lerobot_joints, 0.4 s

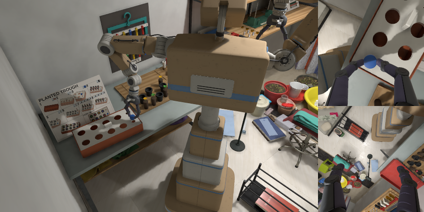R joints 153 33 -113 115 -83 52 74, 291 -251 528, 0 0 -100, 0 100 0, 126, tips 0 -74 146, 0 74 147. L joints 50 97 -125 128 -38 -32 6, -49 476 112, -31 6 -95, 18 98 1, 25, tips 0 19 145, 0 -22 146. Torso joints 659. Base. Camera -996 -69 1127, 70 27 -66, 31 -95 -5
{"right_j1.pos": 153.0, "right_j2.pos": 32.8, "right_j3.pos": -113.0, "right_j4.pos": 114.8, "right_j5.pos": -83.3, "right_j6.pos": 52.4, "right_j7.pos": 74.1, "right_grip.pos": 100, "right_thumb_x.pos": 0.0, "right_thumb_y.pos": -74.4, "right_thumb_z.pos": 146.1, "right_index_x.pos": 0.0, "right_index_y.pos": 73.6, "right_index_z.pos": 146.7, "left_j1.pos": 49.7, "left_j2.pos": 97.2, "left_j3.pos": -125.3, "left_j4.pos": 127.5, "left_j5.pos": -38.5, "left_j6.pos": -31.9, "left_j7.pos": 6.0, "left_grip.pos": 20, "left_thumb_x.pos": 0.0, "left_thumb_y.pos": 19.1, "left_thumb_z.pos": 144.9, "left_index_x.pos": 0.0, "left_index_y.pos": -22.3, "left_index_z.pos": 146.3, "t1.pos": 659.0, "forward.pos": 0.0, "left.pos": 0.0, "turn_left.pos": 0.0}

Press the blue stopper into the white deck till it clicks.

{"right_j1.pos": 153.0, "right_j2.pos": 32.9, "right_j3.pos": -112.9, "right_j4.pos": 114.9, "right_j5.pos": -83.2, "right_j6.pos": 52.3, "right_j7.pos": 74.3, "right_grip.pos": 100, "right_thumb_x.pos": 0.0, "right_thumb_y.pos": -74.4, "right_thumb_z.pos": 146.1, "right_index_x.pos": 0.0, "right_index_y.pos": 73.6, "right_index_z.pos": 146.8, "left_j1.pos": 47.3, "left_j2.pos": 95.8, "left_j3.pos": -126.4, "left_j4.pos": 126.3, "left_j5.pos": -34.0, "left_j6.pos": -32.2, "left_j7.pos": 4.4, "left_grip.pos": 8, "left_thumb_x.pos": 0.0, "left_thumb_y.pos": -14.4, "left_thumb_z.pos": 125.4, "left_index_x.pos": 0.0, "left_index_y.pos": 26.9, "left_index_z.pos": 113.9, "t1.pos": 659.7, "forward.pos": 0.0, "left.pos": 0.0, "turn_left.pos": 0.0}
